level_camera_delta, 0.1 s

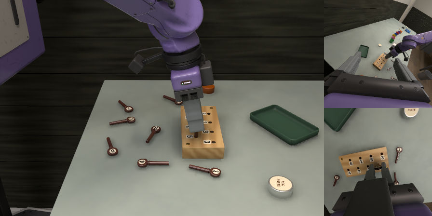R 62 356 572, 21 98 -1, -4 0 -100, 22. L 92 129 835, 35 44 -82, -87 -18 -47, 94. Camera 1202, -1 50 87, 100 1 0

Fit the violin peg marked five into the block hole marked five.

R499500500500500500510 L500500500
